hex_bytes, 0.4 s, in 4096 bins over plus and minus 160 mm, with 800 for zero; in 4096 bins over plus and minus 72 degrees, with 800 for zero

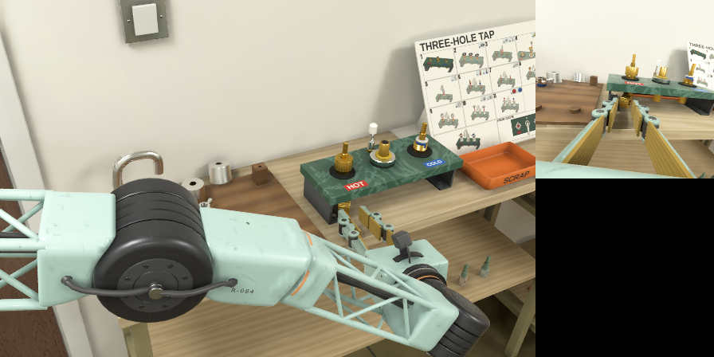R 183 695 848, -27 17 95, 96 0 27, 34. Camera 720, 0 57 82, 100 -1 0

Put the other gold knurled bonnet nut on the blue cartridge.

81E7F58F1800800800CEB
